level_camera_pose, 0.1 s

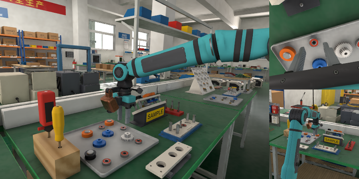R -41 285 717, 0 100 0, 70 0 -71, 44. Camera 340, 1 19 98, 100 -4 0
R490571429500600500570500429044

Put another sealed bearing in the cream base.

R490577429500600500570500429044
